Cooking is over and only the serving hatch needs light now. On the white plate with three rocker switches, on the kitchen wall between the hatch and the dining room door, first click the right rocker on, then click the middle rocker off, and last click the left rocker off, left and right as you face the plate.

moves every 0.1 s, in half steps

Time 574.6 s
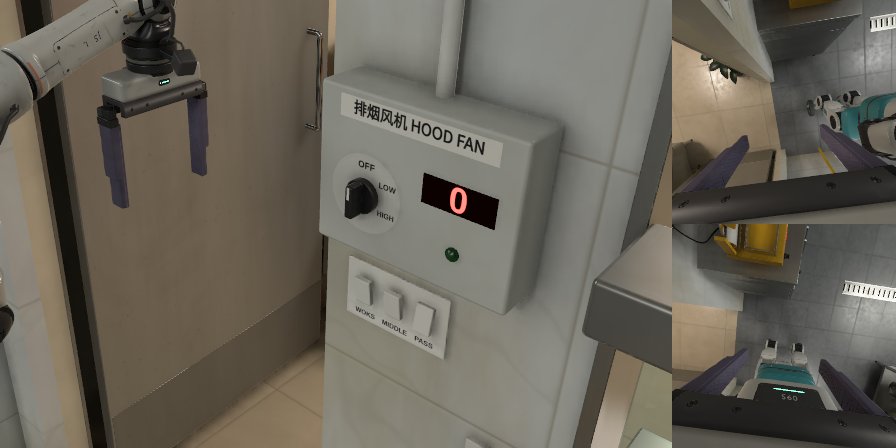C529 R399628381500600500435500424128e333586356 L443628497500600500436500424128e400585440

hold
Le514506493
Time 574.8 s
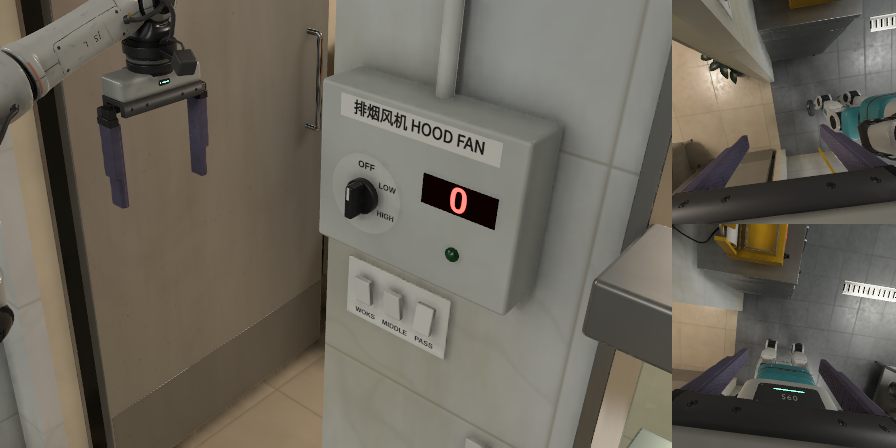C529 R399628381500600499435500424128e333586356 L443628497500600500436500424128e400585440

Le536516483
Le551522477
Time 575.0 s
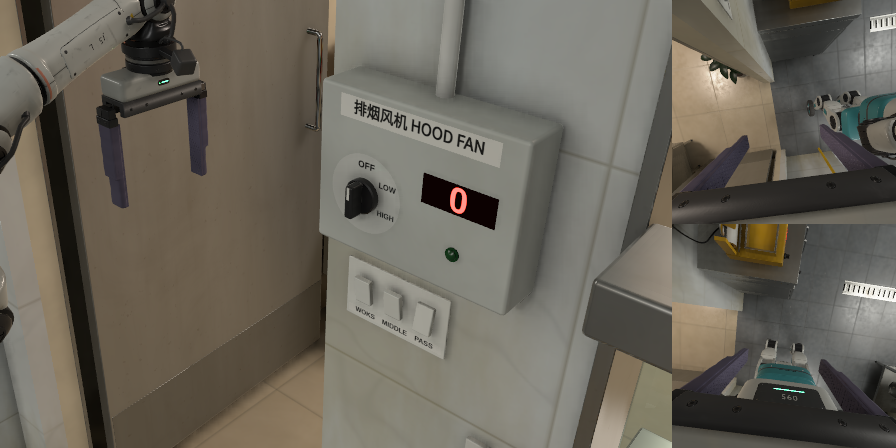C529 R398628381500600500435500424128e333587356 L443628497500600500436500424128e404587438

Le556526480
Le558528484
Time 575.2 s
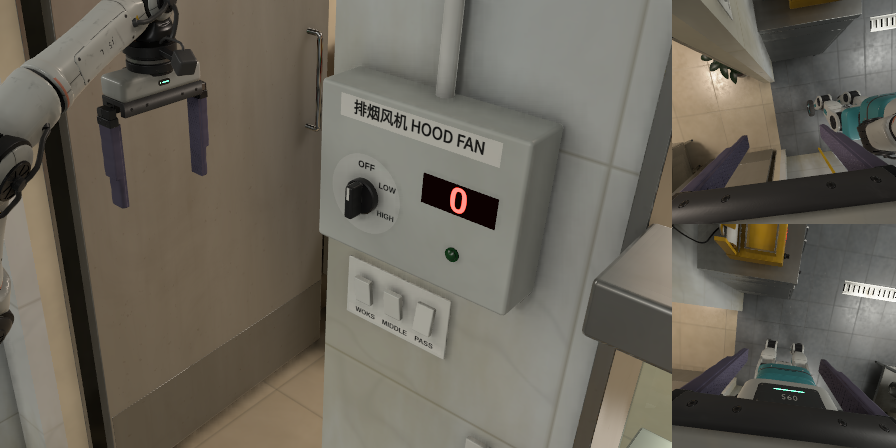C529 R399628381500600499435500424128e333587356 L443628497500600500435500424128e410589436

Le558530490
L500502500500500500460e557532494
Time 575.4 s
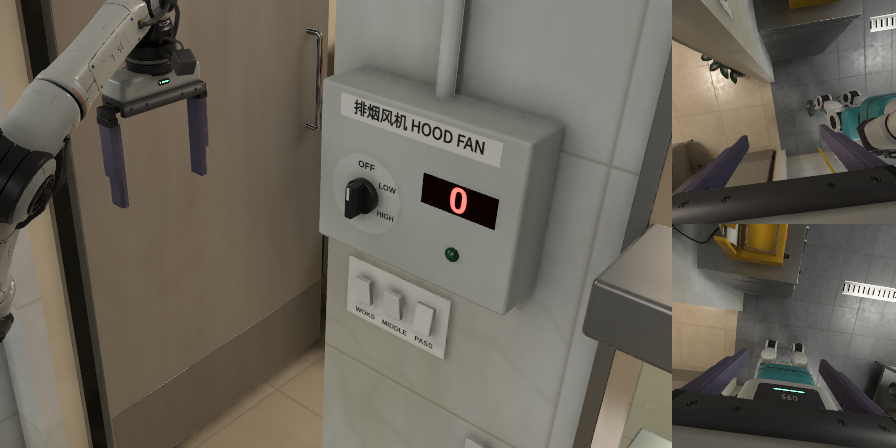C529 R399628381500600499435500424128e333586356 L443628497500600500435500424128e416593434

L501508497503494501460e544530486
L503516490508486499460e524528472
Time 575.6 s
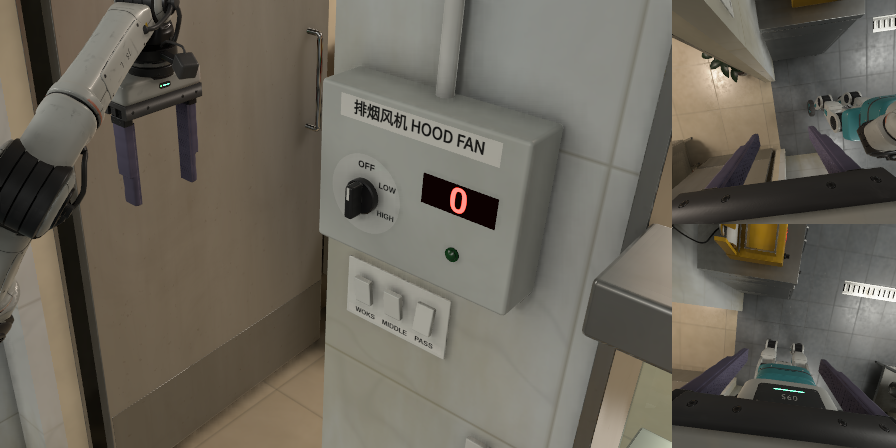C529 R399627381500600499435500424128e333586356 L443629496500600502438502422078e421596433

L508524482514480497460e515534452
L514532474517474494460
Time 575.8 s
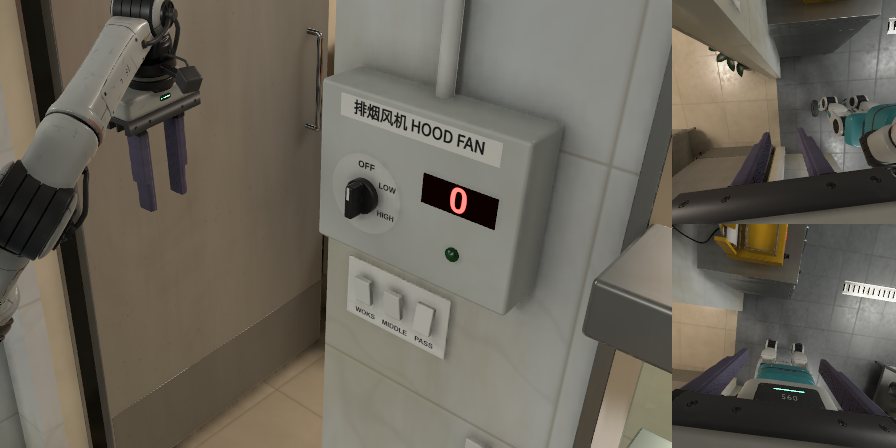C529 R399627381500600499435500424128e333587356 L444632494502600508445508417037e423600428

L521534469521474493460
L524532466520476491473
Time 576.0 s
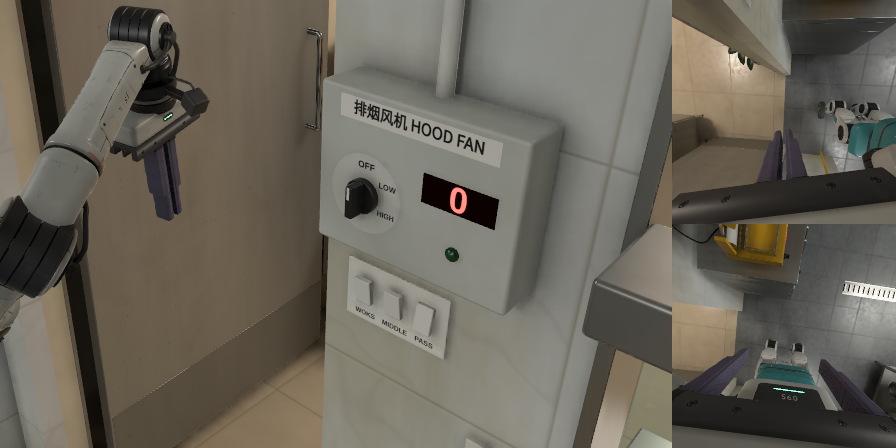C529 R399628381500600499435500424128e333586356 L447636490504599516454516413000e424606420

L527530463519480489500
L529528462519484489500
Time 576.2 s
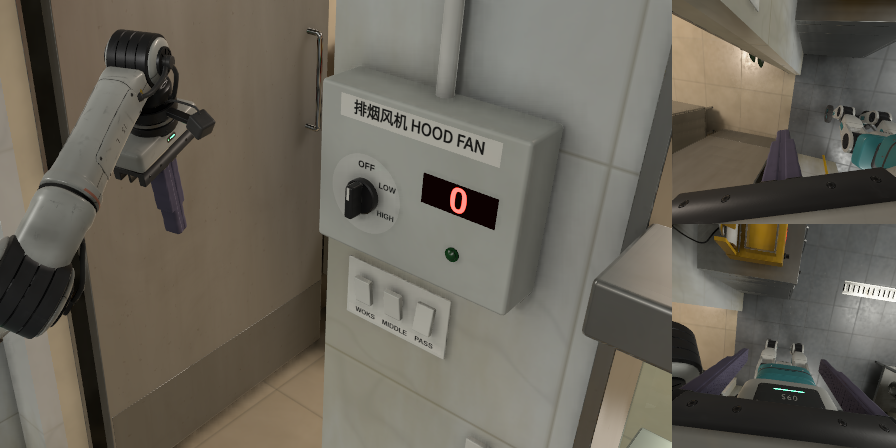C529 R399628381500600499435500424128e333586356 L450639486507597524461525411000e425613412

L535524460519488489500e506576445
L538522457519492487500e506582451
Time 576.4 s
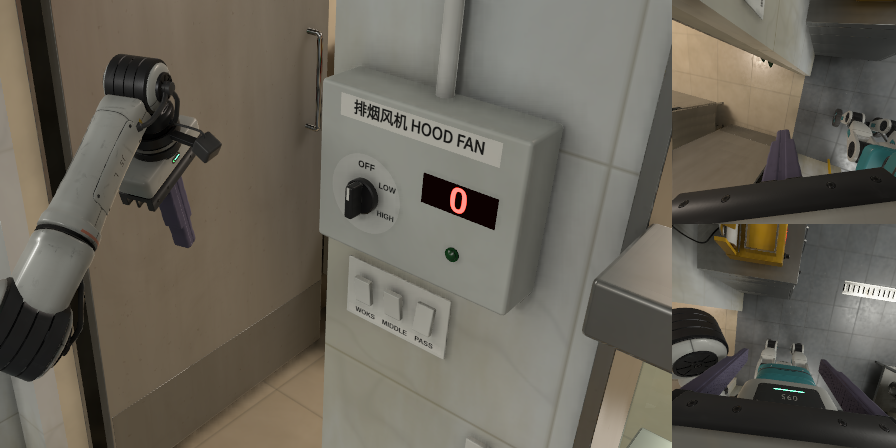C529 R399628381500600499435500424128e333586356 L454642482510594532466534412000e425622406

L541522455518496485500
L543518455518498485500e490574459
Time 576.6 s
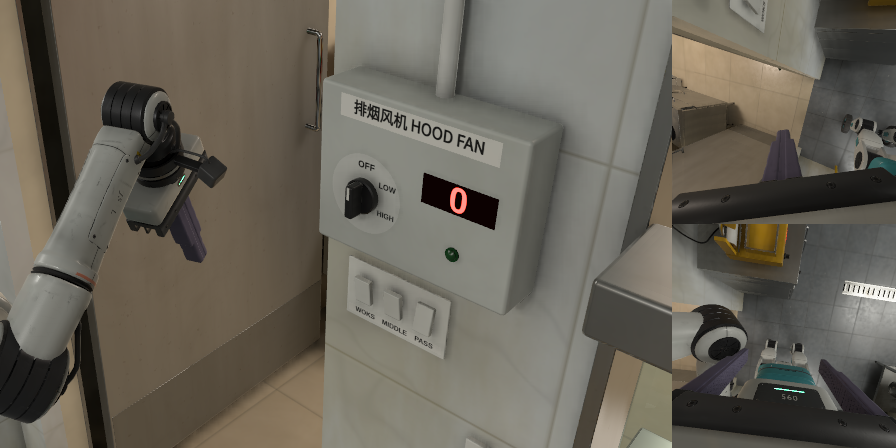C529 R399628381500600499435500424128e333587356 L458644477515591539470542414000e424631401

L545514454518502485500e502584470
L549514453518504485500e510594480
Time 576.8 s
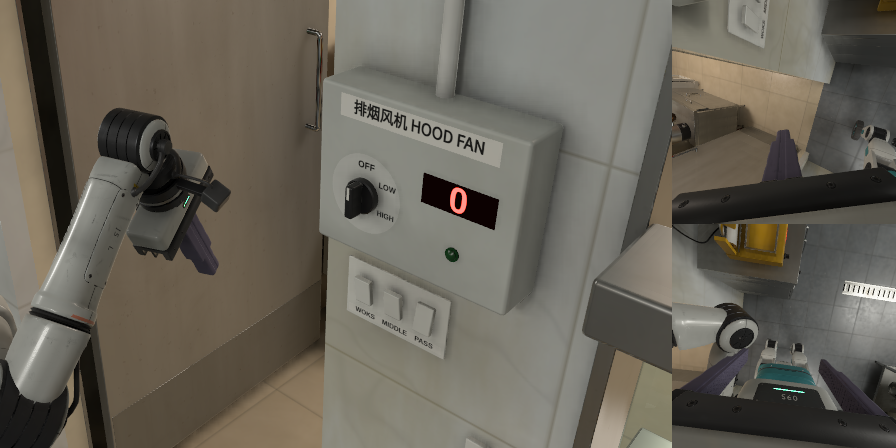C529 R398627381500600499435500424128e333586356 L463645471521586546472550418000e424640397

L553514453518506485500e511592490
L555512451520508484500e504588492
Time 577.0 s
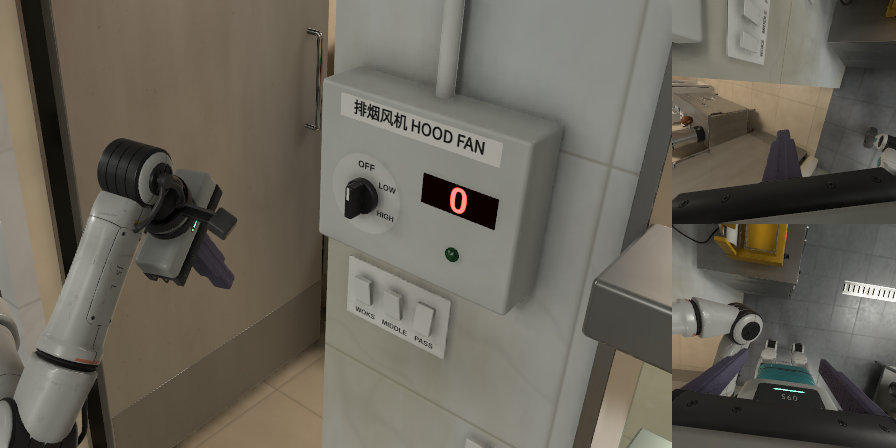C529 R399628381500600499435500424128e333587356 L469647466527581551473558423000e425650396

L555510453520510484500e499580496
L557508452518514485500e498572501
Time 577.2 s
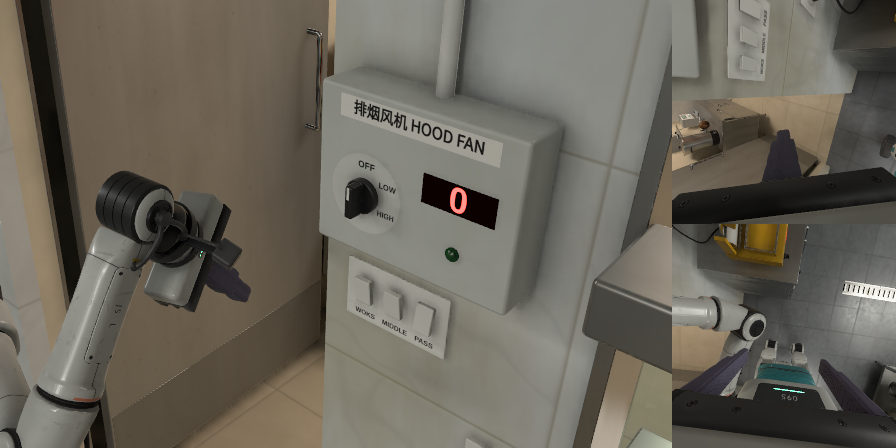C529 R399628381500600499435500424128e333586356 L474648462532577555474564427000e425660395

L561506451518516485500e494566502
L563506452520516484500e499562509
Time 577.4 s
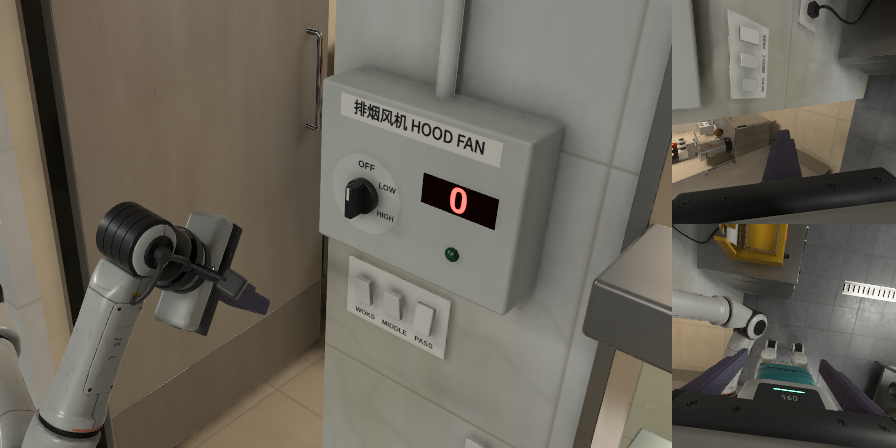C529 R399628381500600499435500424128e333586356 L481648456540570559473570434000e425667396

L563506452520516484500e500558511
L564504454521518486500e492550507
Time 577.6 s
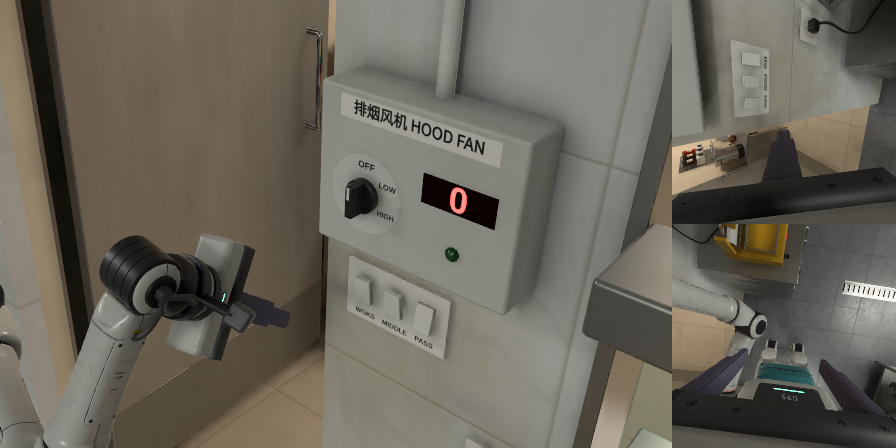C529 R399628381500600500435500424128e333587356 L490649449549561562474578444000e425674397

L564502454521520486500e489544506
L564502454519520487500e502548518
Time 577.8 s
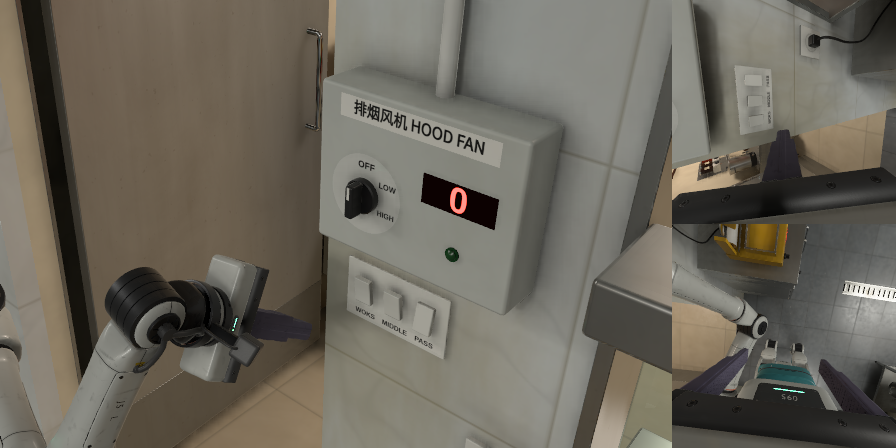C529 R399628381500600499435500424128e333586356 L497649444557553563474584452000e424679398

L567504457521520486500e511548526
L568504459521522488500e506542521
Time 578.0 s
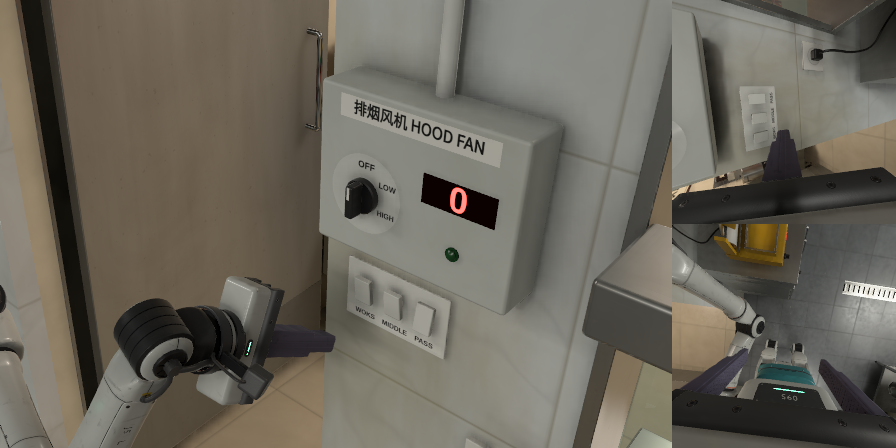C529 R399628381500600500435500424128e333587356 L504650439564545562475589461000e425684400

L567502461521522488500e509538526
L568502463521520488500e519538536
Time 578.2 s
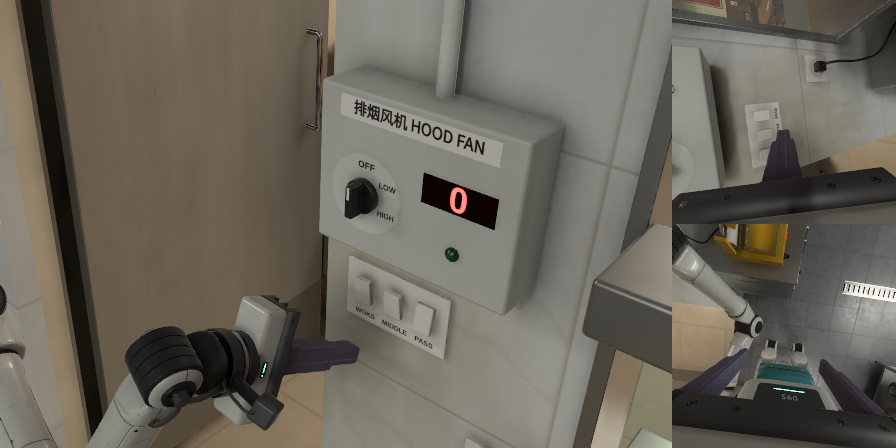C529 R399627381500600500435500424128e333587356 L511650435571537560476593471000e426688403

L561504468518518491500e515530531
L550504474515516495500
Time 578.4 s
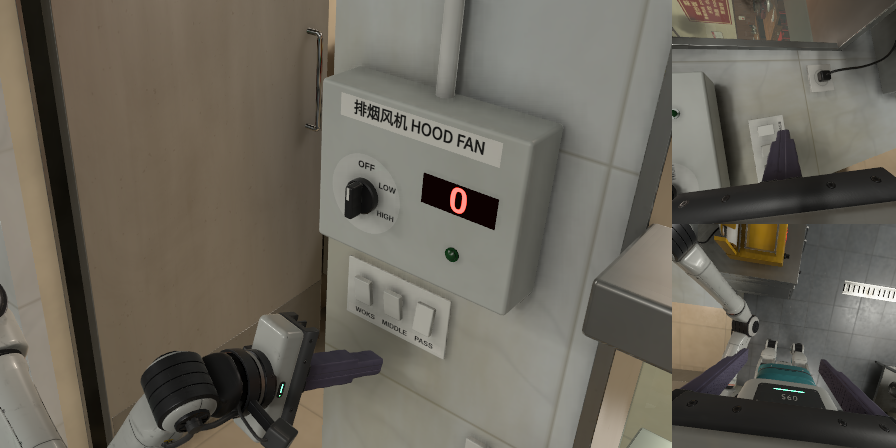C529 R399628381500600499435500424128e333586356 L518651431575531558477595478000e428691407

L536502483513512493500
L528502488509510495500
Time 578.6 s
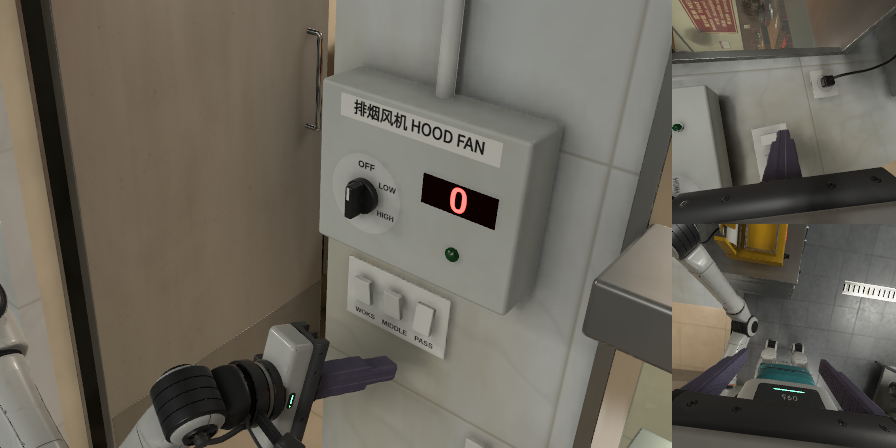C529 R399628381500600499435500424128e333586356 L522651430578527556479596483000e428693408

L516500492506506498500
hold
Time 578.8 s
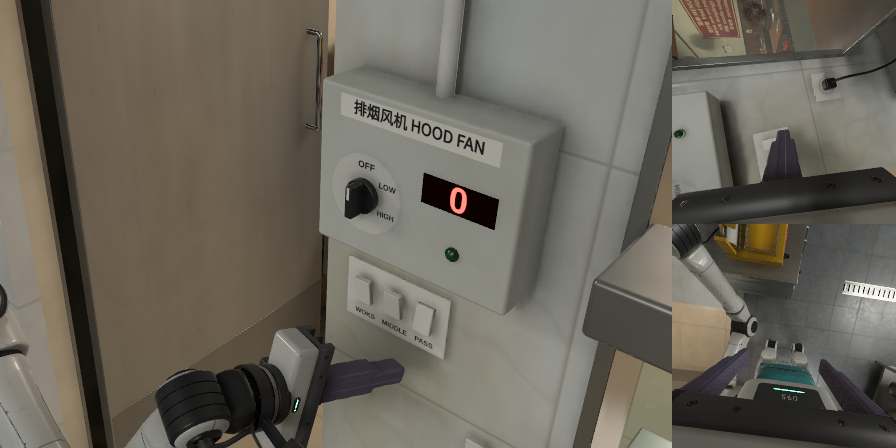C529 R399628381500600499435500424128e333586356 L523651429579526555479597485000e429694409

L500500500
hold
hold
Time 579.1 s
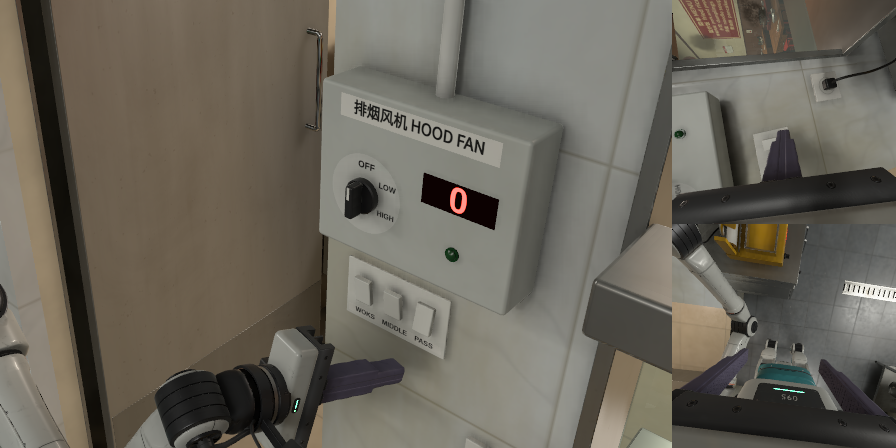C529 R399628381500600500435500424128e333586356 L523651429579526555479597485000e429694409

L502504516
L503508539500498500500
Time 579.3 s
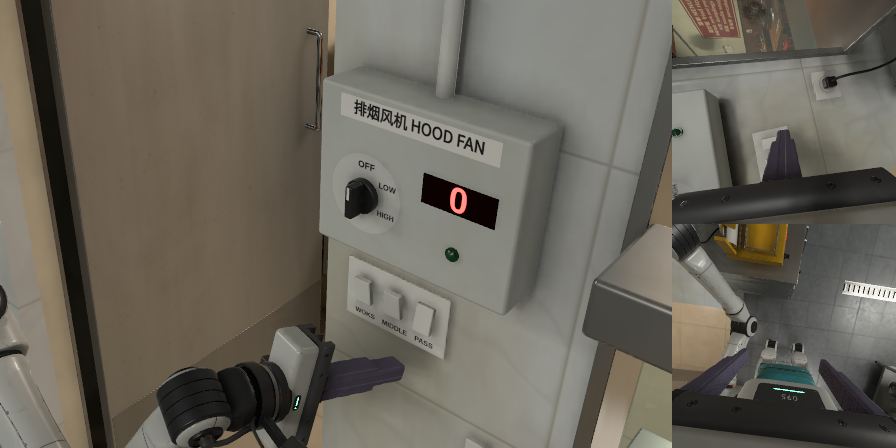C529 R399628381500600500435500424128e333586356 L523651431579526555479597485000e429695409

L511508547
L521506541
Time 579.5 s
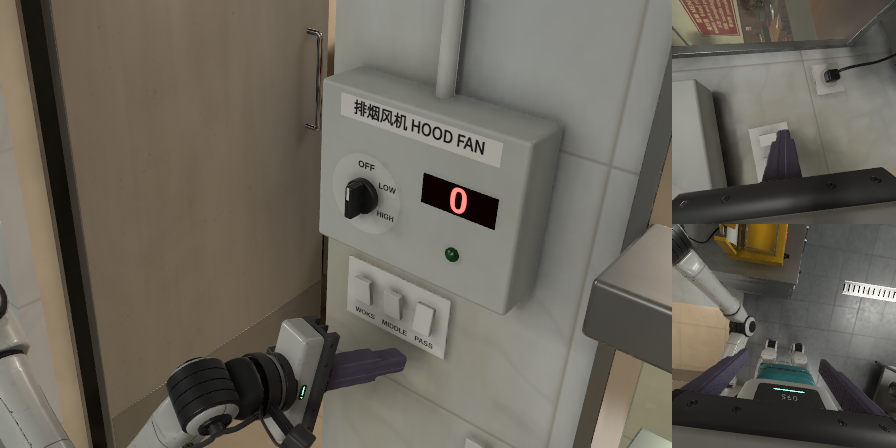C529 R399628381500600500435500424128e333586356 L525652437579526556479597485000e430696411

L527500535
L529500534
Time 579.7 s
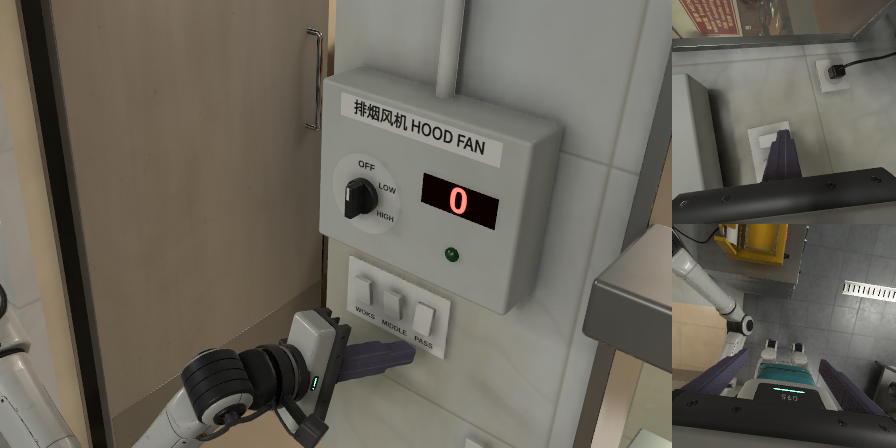C529 R399628381500600500435500424128e333586356 L528652440579526556479597485000e431696413

L523500528e519498519
L516500520
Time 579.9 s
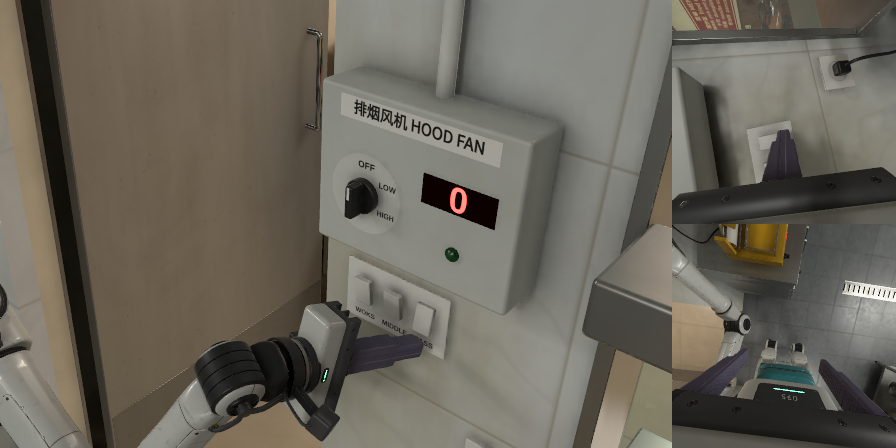C529 R399628381500600500435500424128e333586356 L530652443579526556479597485000e434695415

L511500513
L511500513
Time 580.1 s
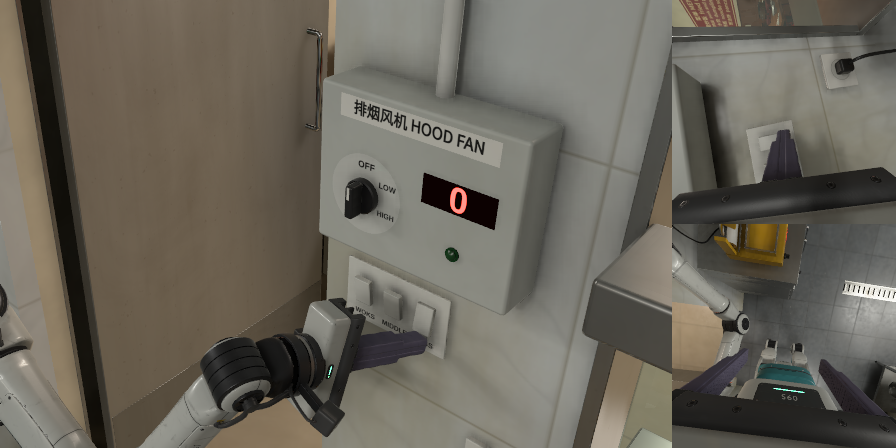C529 R399628381500600500435500424128e333586356 L531652444579526556479597485000e434695416

L511500513
L512500515
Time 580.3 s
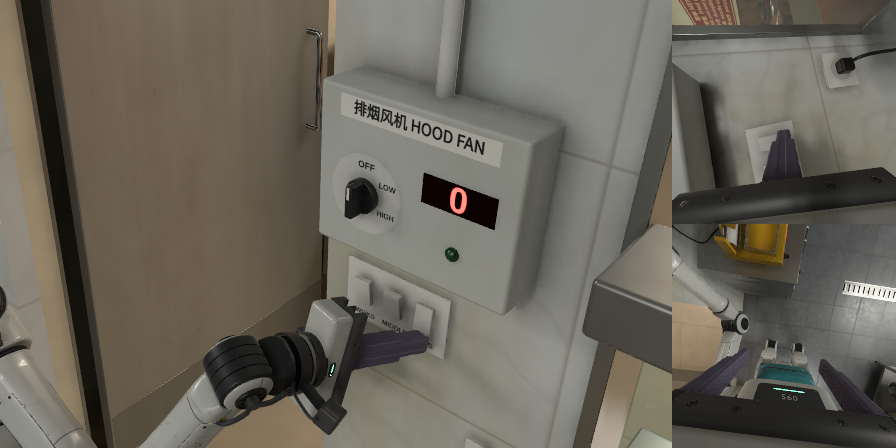C529 R398627381500600500435500424128e333586356 L532653445579526556479597485000e435695416

L512498515
hold
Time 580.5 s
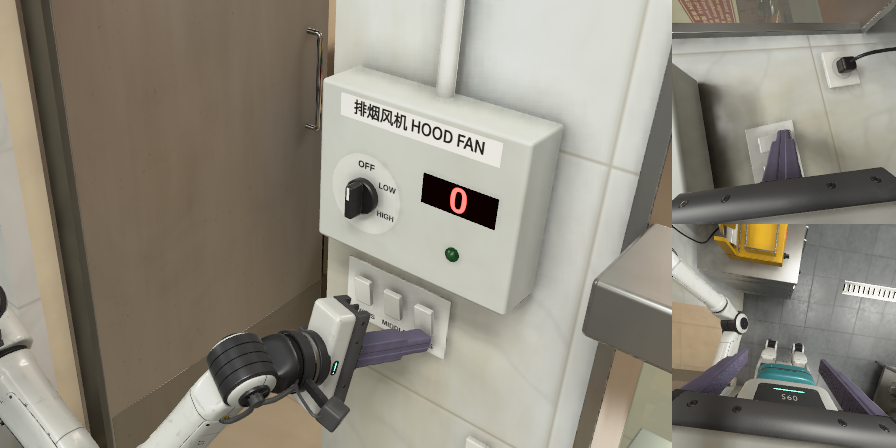C529 R398627381500600500435500424128e333586356 L533653446579526556478596485000e435695416

hold
L494498494
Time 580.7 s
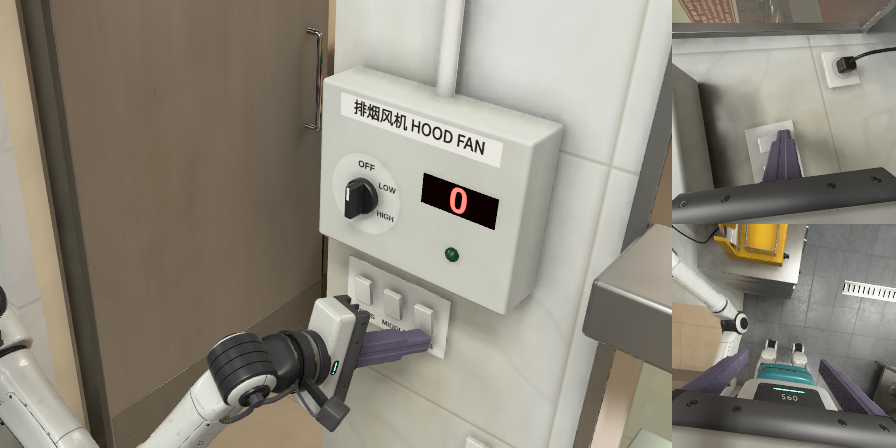C529 R398627381500600500435500424128e333586356 L533653446579526556478596485000e435695416

L481496483
L463484492
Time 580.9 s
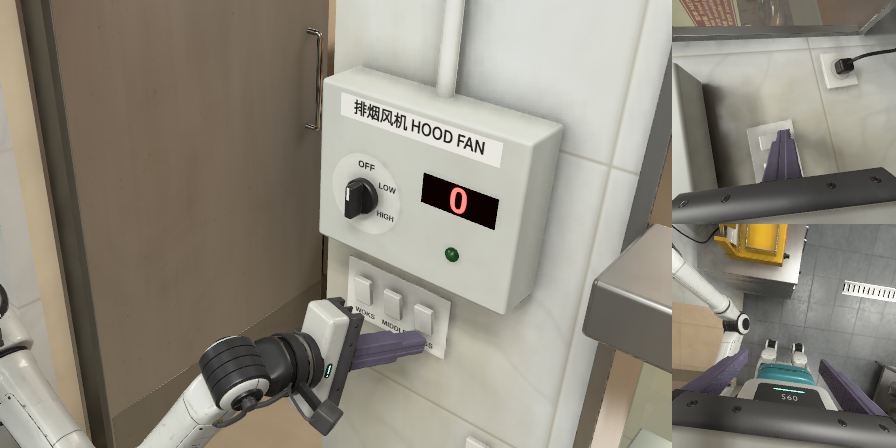C529 R399628381500600499435500424128e333586356 L530652444579526556479597485000e434695415

L450470509
L454464527
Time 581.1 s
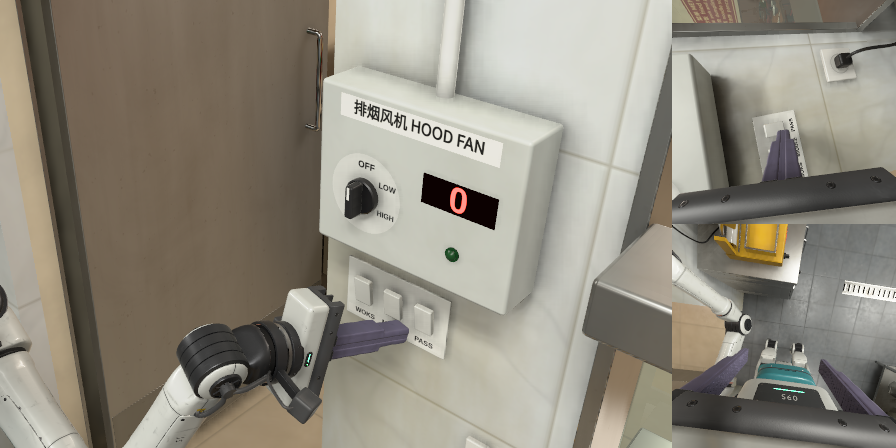C529 R399628381500600500435500424128e333586356 L524648446579525556479597485000e433695414

L466466536e510490503
L485480531
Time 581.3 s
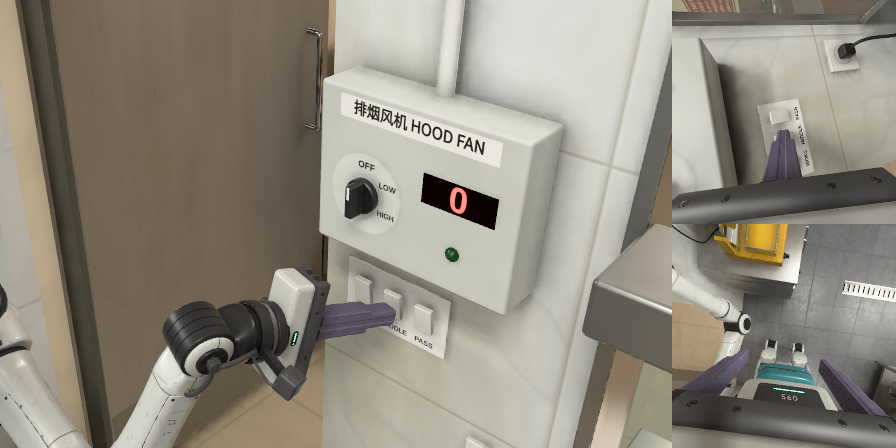C529 R399628381500600500435500424128e333586356 L521644450579526556479597485000e434694414

L503492520
L512498515
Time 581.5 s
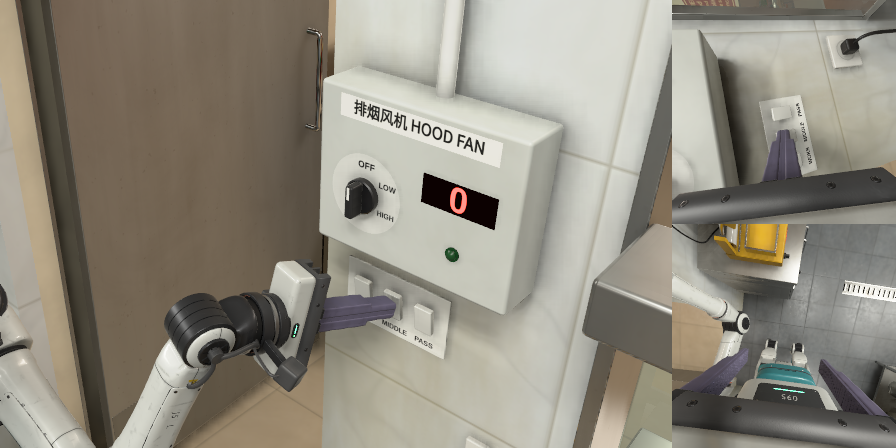C529 R399628381500600500435500424128e333586356 L522644452579526556479597485000e435694415

L512500515
L509502514
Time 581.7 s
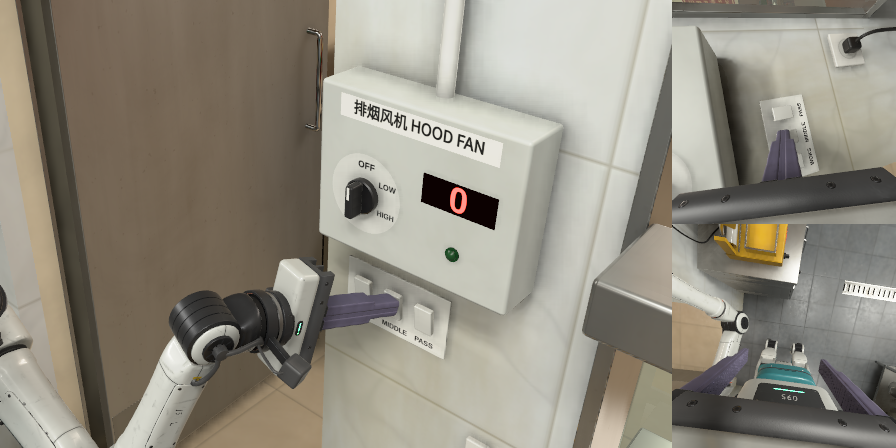C529 R398628381500600500435500424128e333586356 L523644453579526556479597485000e435693415

L512502515
hold
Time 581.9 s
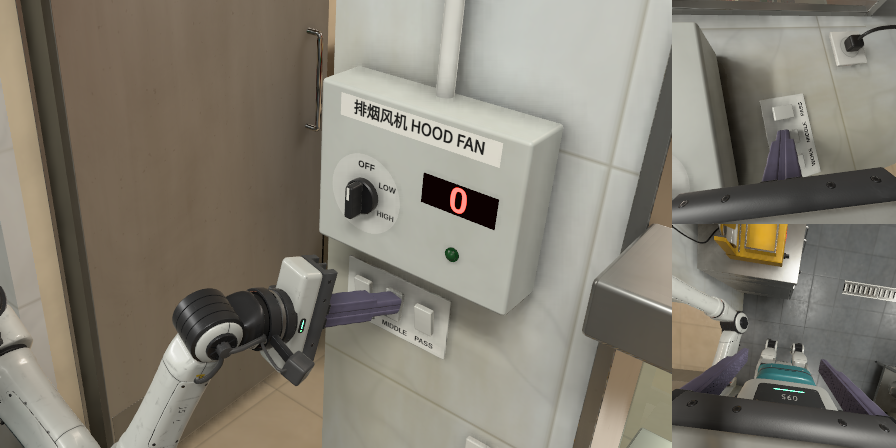C529 R398627381500600500435500424128e333586356 L523644454579526556479597485000e436693416

hold
hold
L494502494
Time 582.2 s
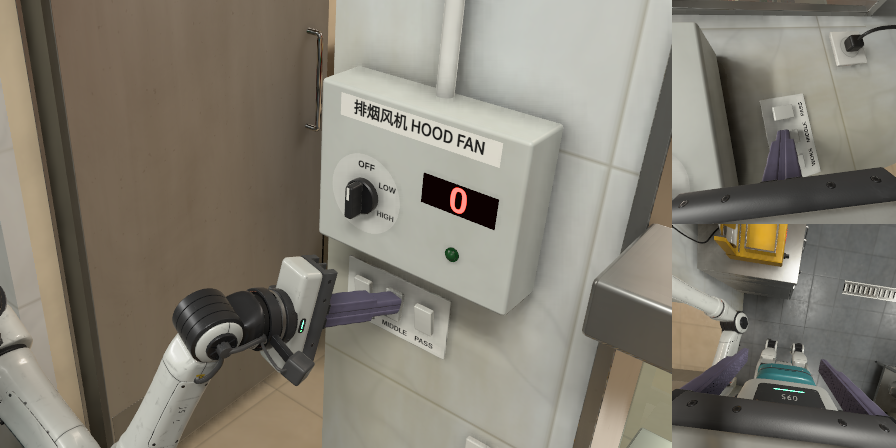C529 R398627381500600500435500424128e333586356 L523644454579526556479597485000e436693416

L481502483
L464502489
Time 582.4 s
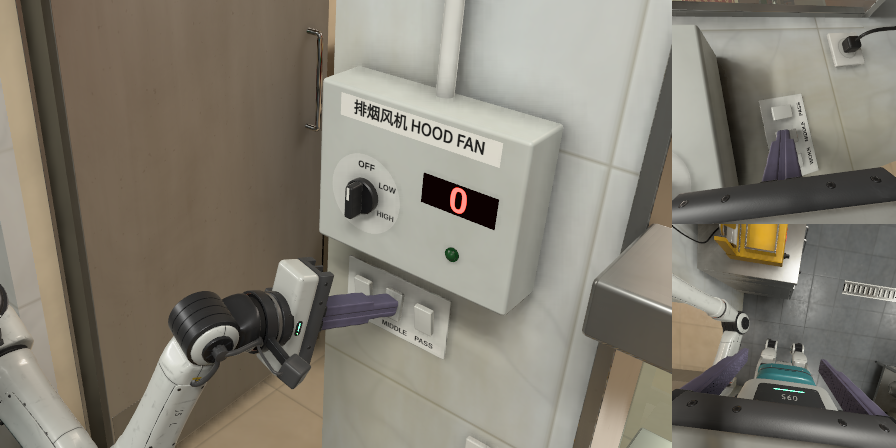C529 R399628381500600499435500424128e333586356 L522644452579526556479597485000e434694414

L450500509
L453500528e492514503
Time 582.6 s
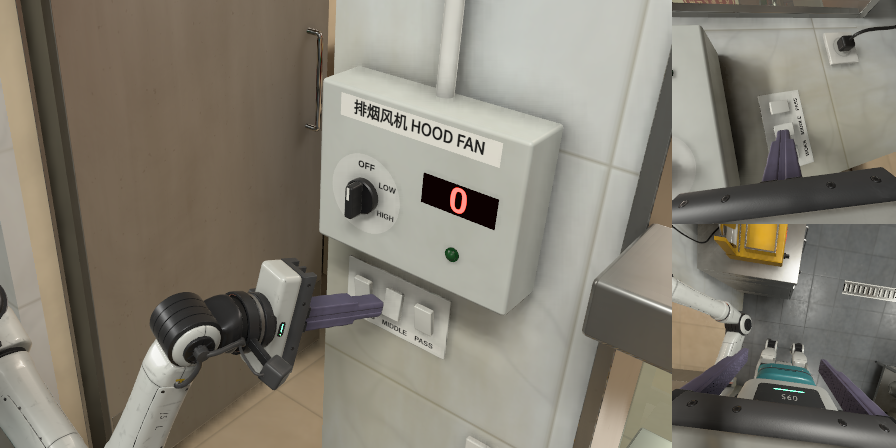C529 R399628381500600500435500424128e333586356 L518644452579525556479597485000e432695413

L467500537e501510510
L488500532
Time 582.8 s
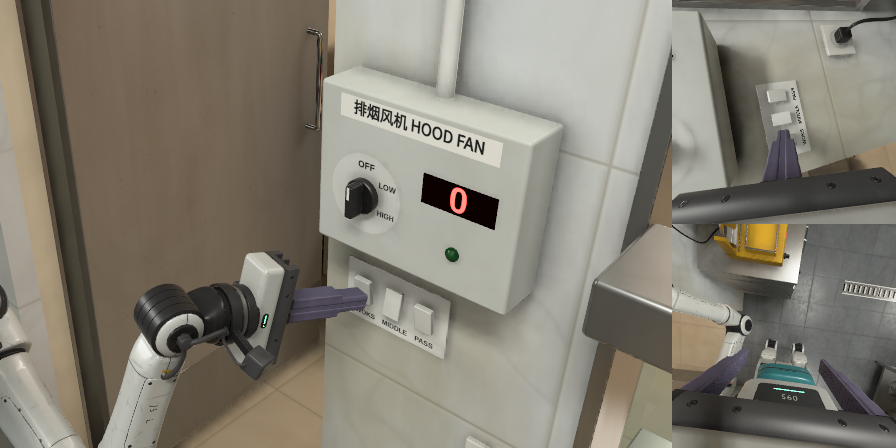C529 R399628381500600500435500424128e333587356 L513644456579525556479597485000e432697415

L505500520
L511500513
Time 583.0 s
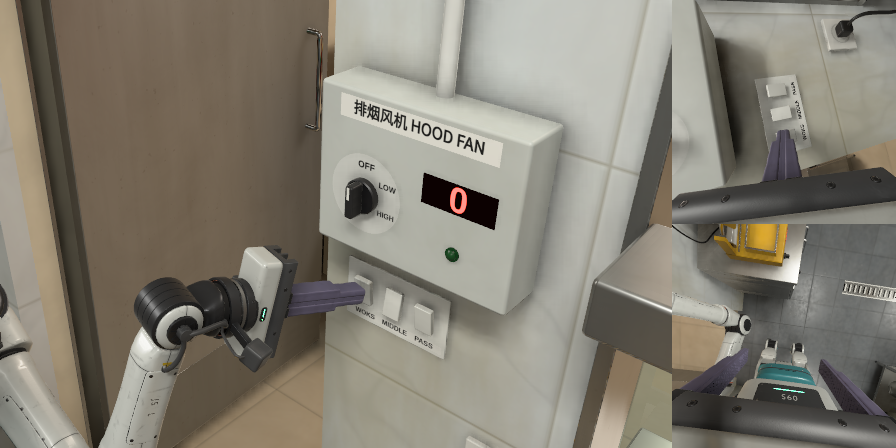C529 R399628381500600500435500424128e333586356 L512644459579526556479597485000e433697415

L511500513
L509500514
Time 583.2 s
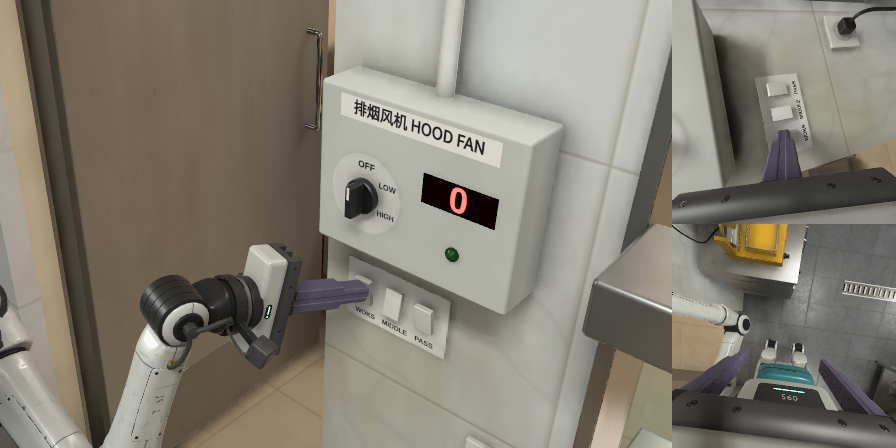C529 R399628381500600500435500424128e333586356 L514644460579526556479597485000e434696416

L509502514
hold
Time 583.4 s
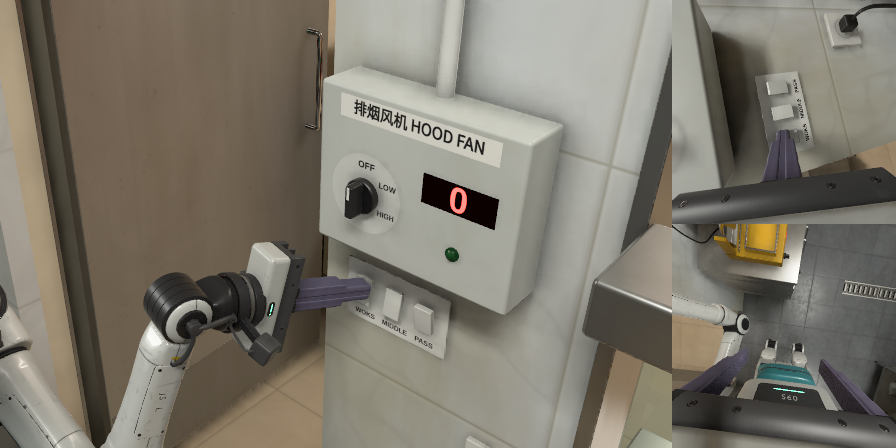C529 R398628381500600500435500424128e333586356 L514644461579526556479597485000e434696416

hold
hold
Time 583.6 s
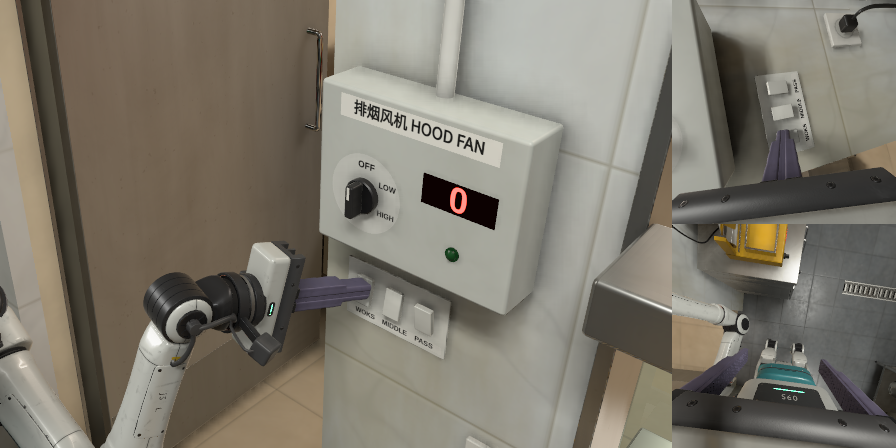C529 R398627381500600500435500424128e333586356 L514644461579526556479597485000e434696416

L495502491
L483502476500500500540
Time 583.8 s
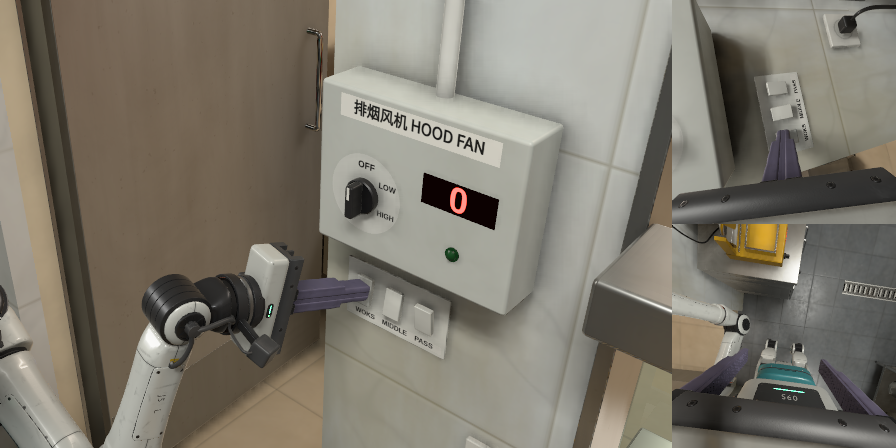C529 R399628381500600499435500424128e333586356 L513644460579526556479597485000e434696416

L469506460500500500540
L461510450500500500540e471514483
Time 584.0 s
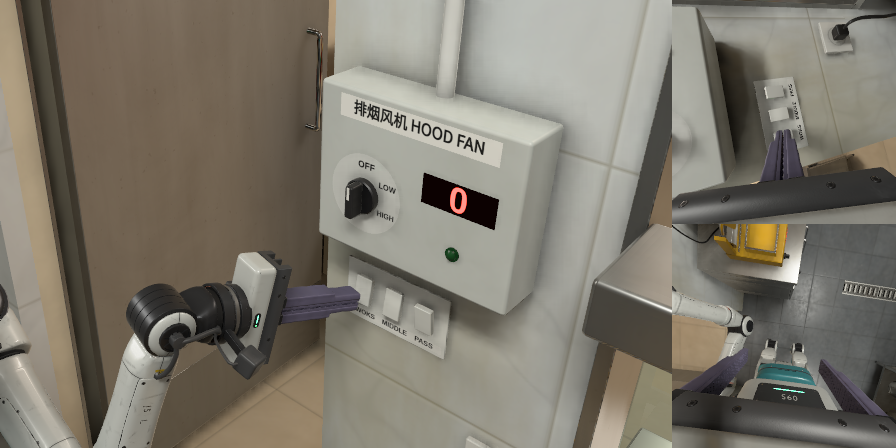C529 R399628381500600499435500424128e333586356 L511645457579526556479597485001e431697414

L462512446500500500540e469516484
L462512448500500500540e467514480
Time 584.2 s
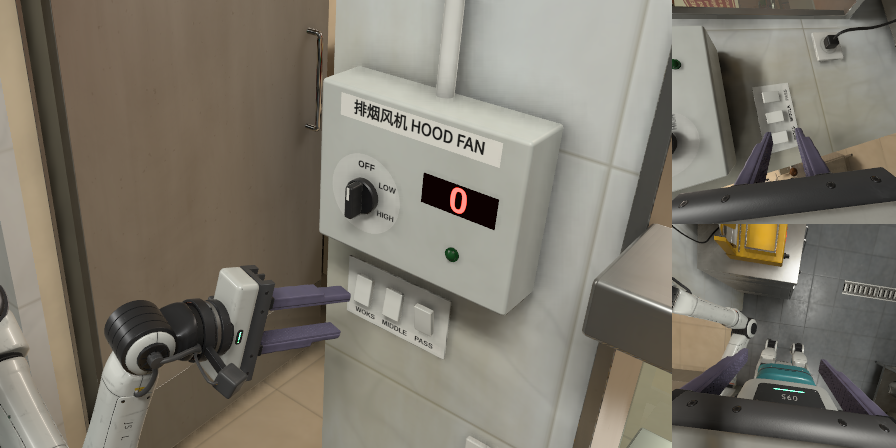C529 R399628381500600499435500424128e333586356 L506646451579526556479597485042e427699412

L462512448500500500540e465512481
L463512450498498501540e468510482
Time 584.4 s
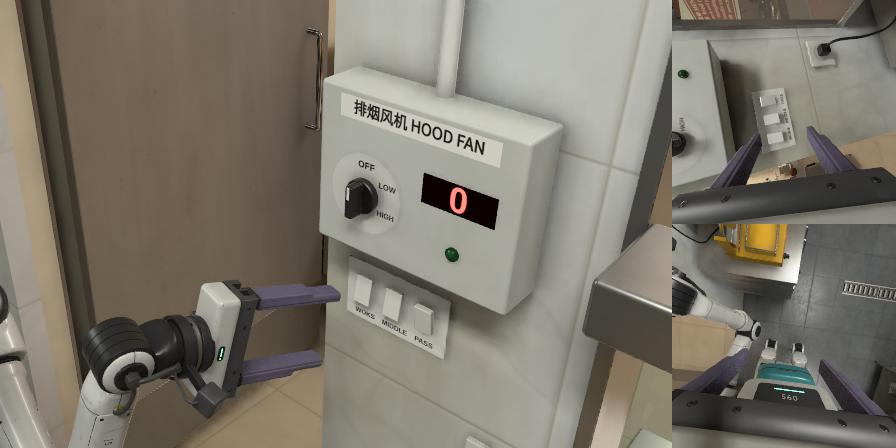C529 R399628381500600500435500424128e333587356 L502647445579525556479597486082e423701410

L471512460498498501540
L479508471500500500526
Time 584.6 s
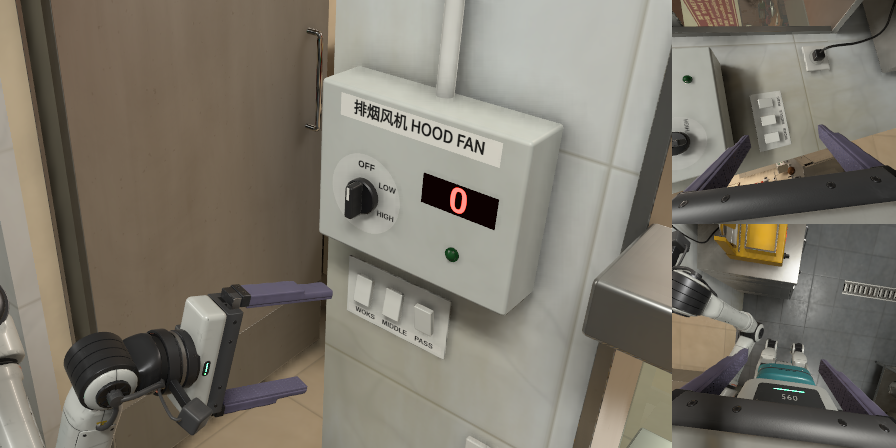C529 R399628381500600500435500424128e333587356 L498649440579526556479597485122e420702408

L488504485
hold
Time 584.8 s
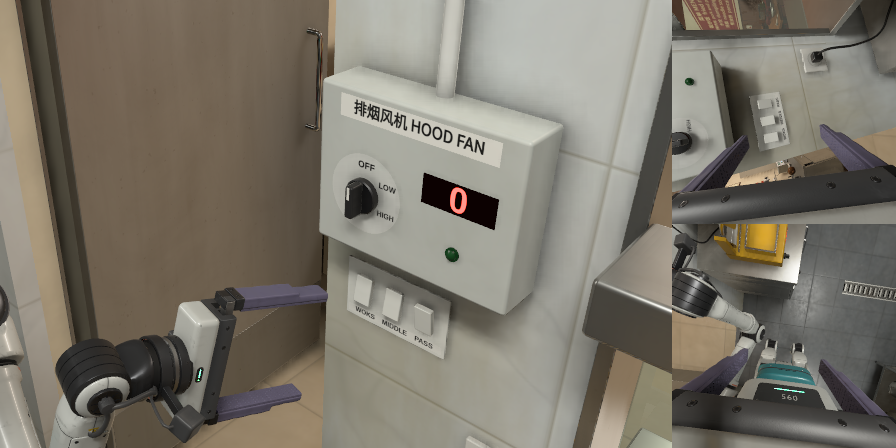C529 R399627381500600500435500424128e333587356 L497649438579526556479597485128e419702408

hold
hold
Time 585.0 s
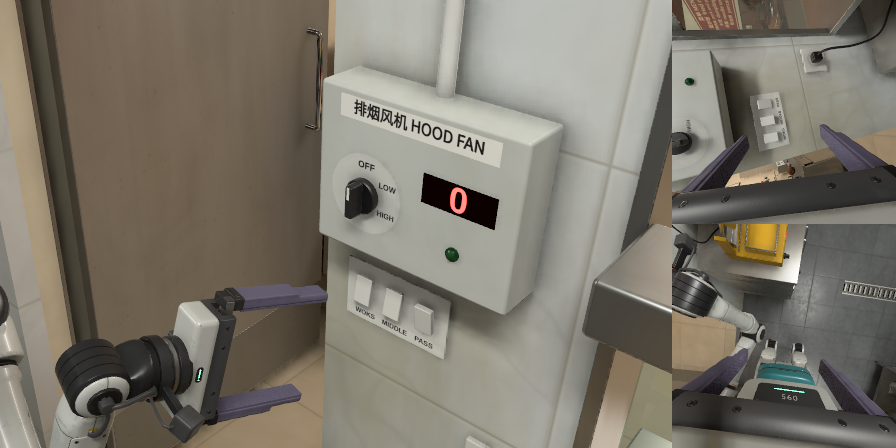C529 R399628381500600500435500424128e333587356 L497649438579526556479597485128e419702408

hold
hold
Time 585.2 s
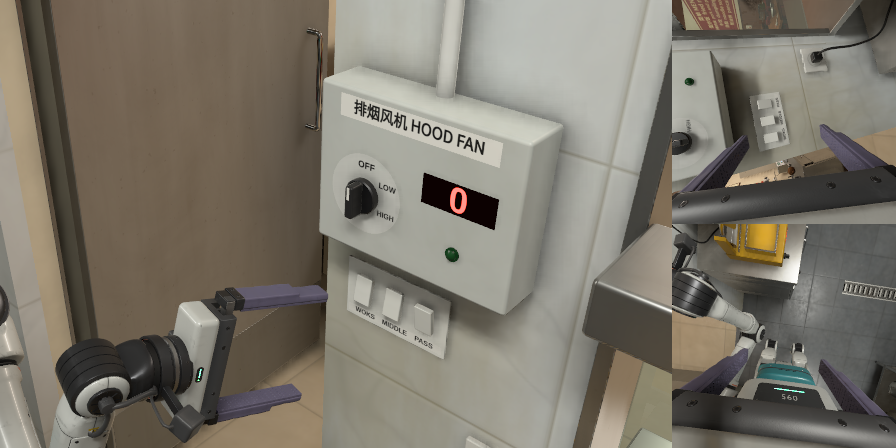C529 R399628381500600500435500424128e333587356 L497649438579526556479597485128e419702408

hold
hold
